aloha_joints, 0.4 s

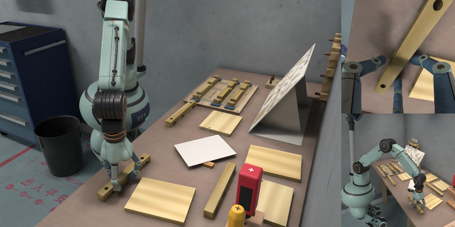R joints 55 41 88 10 47 -58, 300 -464 26, 0 0 -100, 100 -7 0, 54, tips 0 -35 147, 30 18 147, -30 17 147. Torso joints 260. Base. Camera 769 -968 620, -44 76 -48, 87 49 -2
[0.965, 0.708, 1.538, 0.173, 0.819, -1.006, 0.38, 0.000, -0.035, 0.147, 0.030, 0.018, 0.147, -0.030, 0.017, 0.147, 0.260, 0.000, 0.000, 0.000]

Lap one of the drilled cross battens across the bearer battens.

[0.966, 0.709, 1.541, 0.173, 0.815, -1.008, 0.26, 0.000, -0.023, 0.147, 0.020, 0.012, 0.147, -0.020, 0.011, 0.147, 0.260, 0.000, 0.000, 0.000]
